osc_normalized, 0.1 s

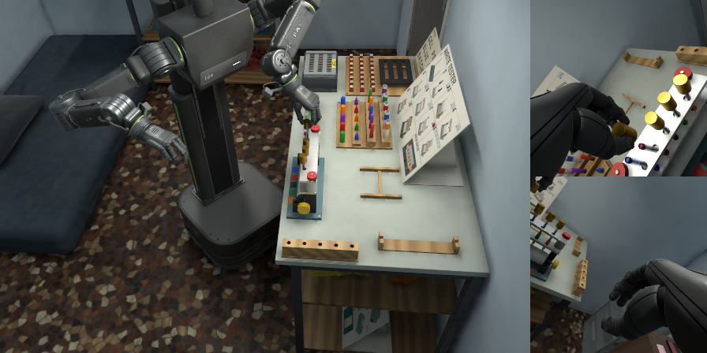R 440 -367 291, 31 14 -94, 85 40 34, 21, tips 13 22 105, 20 56 105, 6 57 105, -8 34 55, -18 32 50. L 534 15 255, -1 0 -100, -91 -42 1, 13, tips 12 -27 105, 20 -53 106, 5 -53 106, -8 -35 48, -18 -35 44. Base. Camera 1363 -713 1190, -57 39 -72, 62 78 -7

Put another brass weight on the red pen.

[0.000, 0.000, 0.000, 0.000, 0.000, 0.000, 0.47, 0.000, 0.000, 0.000, 0.000, 0.000, 0.000, 0.000, 0.000, 0.000, 0.000, 0.000, 0.000, 0.000, 0.000, 0.000, -0.014, 0.000, -0.030, -0.011, -0.006, 0.000, 1.00, 0.000, 0.000, 0.000, 0.000, 0.000, 0.000, 0.000, 0.000, 0.000, 0.000, 0.000, 0.000, 0.000, 0.000, 0.000, 0.000, 0.000, 0.000]
